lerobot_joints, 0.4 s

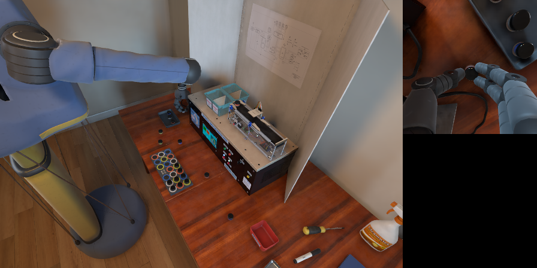R joints 71 9 -105 70 -66 -12 23, 782 61 29, 1 0 -100, -61 79 0, 18, tips 0 -21 176, 15 19 178, -15 20 178. Torso joints 897. Base. Camera 91 -1060 1077, 43 56 -71, 80 -60 1
{"j1.pos": 71.0, "j2.pos": 9.2, "j3.pos": -104.8, "j4.pos": 69.7, "j5.pos": -66.4, "j6.pos": -12.1, "j7.pos": 22.7, "grip.pos": 12, "thumb_x.pos": 0.0, "thumb_y.pos": -21.0, "thumb_z.pos": 176.4, "index_x.pos": 15.2, "index_y.pos": 19.4, "index_z.pos": 177.9, "middle_x.pos": -15.2, "middle_y.pos": 19.7, "middle_z.pos": 178.4, "t1.pos": 896.9, "forward.pos": 0.0, "left.pos": 0.0, "turn_left.pos": 0.0}

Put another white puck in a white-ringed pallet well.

{"j1.pos": 72.4, "j2.pos": 10.6, "j3.pos": -104.1, "j4.pos": 73.7, "j5.pos": -68.1, "j6.pos": -12.4, "j7.pos": 25.0, "grip.pos": 2, "thumb_x.pos": 0.0, "thumb_y.pos": -13.5, "thumb_z.pos": 173.6, "index_x.pos": 15.2, "index_y.pos": 13.5, "index_z.pos": 176.1, "middle_x.pos": -15.2, "middle_y.pos": 13.3, "middle_z.pos": 176.4, "t1.pos": 897.1, "forward.pos": 0.0, "left.pos": 0.0, "turn_left.pos": 0.0}
